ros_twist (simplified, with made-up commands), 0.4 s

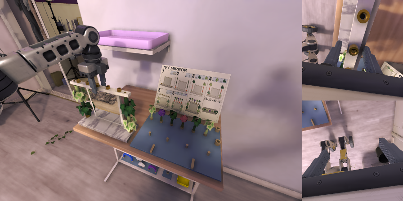R 387 -300 414, 0 0 -100, 0 -100 0, 110. L 498 422 244, 0 5 -100, 100 -3 0, 46. Base. Head 21 35. Camera 122 32 518, 77 29 -57, 36 -93 0

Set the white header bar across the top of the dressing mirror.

right_twist: {linear: {x: 0.000, y: 0.000, z: 0.000}, angular: {x: 0.00, y: 0.00, z: 0.00}}
right_gripper: {position: 0.110}
left_twist: {linear: {x: -0.005, y: -0.159, z: 0.008}, angular: {x: 0.00, y: 0.00, z: 0.00}}
left_gripper: {position: 0.046}
cmd_vel: {linear: {x: 0.000, y: 0.000}, angular: {z: 0.000}}
head: {pan: 0.00, tilt: 0.00}
